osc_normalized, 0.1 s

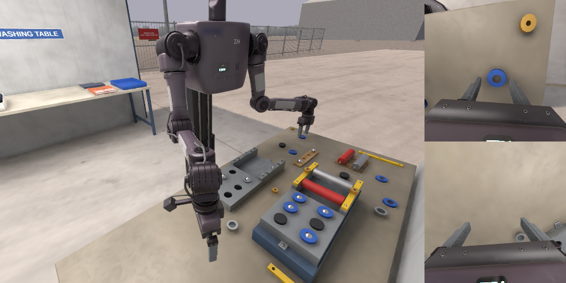R 489 -393 121, 0 0 -100, -93 38 0, 110. L 229 613 34, 1 -1 -100, 13 99 -1, 60. Base. Camera 778 -598 619, -69 54 -48, 62 78 0

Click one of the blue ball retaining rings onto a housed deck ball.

[0.000, 0.000, 0.000, 0.000, 0.000, 0.000, -1.00, -0.002, 0.001, 0.000, 0.000, 0.000, 0.000, -0.10, 0.000, 0.000, 0.000]
